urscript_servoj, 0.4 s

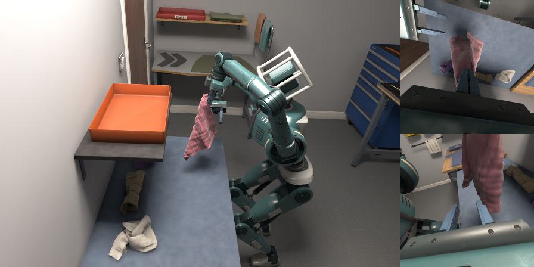R joints 94 64 -83 131 -52 36 -33, 345 -41 236, 5 91 -41, 100 -6 0, 41. L joints 155 18 -115 84 -41 93 56, 395 68 402, 22 1 -98, 0 100 1, 2. Torso joints 254. Base. Camera 494 1252 1028, -5 -83 -56, -100 2 6
servoj([1.6457, 1.1118, -1.4475, 2.2882, -0.9042, 0.6336, -0.5676]) # right
rq_move(161) # right
servoj([2.7107, 0.3142, -1.9996, 1.4723, -0.7159, 1.6239, 0.9837]) # left
rq_move(251) # left
set_torso([0.254])
set_base([0.000, 0.000, 0.0000])

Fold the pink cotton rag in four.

servoj([1.8924, 1.0201, -1.6860, 2.4164, -1.4739, 0.3801, 0.1482]) # right
rq_move(168) # right
servoj([2.7125, 0.3140, -1.9987, 1.4727, -0.7148, 1.6247, 0.9858]) # left
rq_move(254) # left
set_base([0.000, 0.000, 0.0001])
